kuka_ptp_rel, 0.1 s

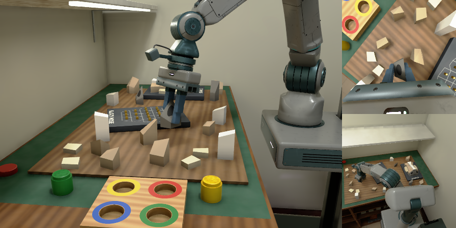R joints -63 25 -30 102 22 44 -24, 469 358 91, 16 18 -97, 74 -68 0, 26. Torso joints 390. Base. Camera 372 1103 334, 13 -95 -30, -99 -13 0

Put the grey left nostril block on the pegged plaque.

PTP_REL {A1 -0.15, A2 0.51, A3 -2.47, A4 -1.63, A5 -0.69, A6 2.70, A7 6.25}
GRIP(0.3)
